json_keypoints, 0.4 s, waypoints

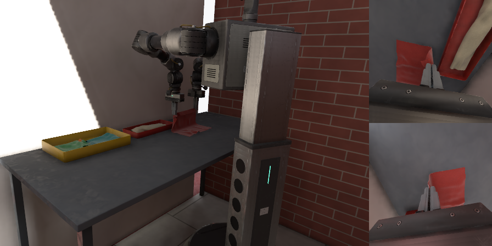R 608 -58 119, -2 3 -100, -87 -49 0, 2. L 492 146 119, 2 -3 -100, 87 49 0, 2. Base. Camera -905 758 448, 87 -43 -25, -43 -90 4
{"right": {"points": [609.6, -61.6, 239.2, 617.3, -52.5, 119.3, 597.9, -63.4, 119.3]}, "left": {"points": [490.1, 149.5, 239.2, 501.6, 151.6, 119.2, 482.6, 140.9, 119.2]}, "base": [0.0, 0.0, 0.000]}

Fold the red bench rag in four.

{"right": {"points": [606.4, -63.2, 238.2, 613.9, -54.4, 118.3, 596.6, -64.3, 118.2]}, "left": {"points": [488.2, 148.0, 237.9, 498.7, 149.8, 118.0, 481.3, 139.9, 118.0]}}
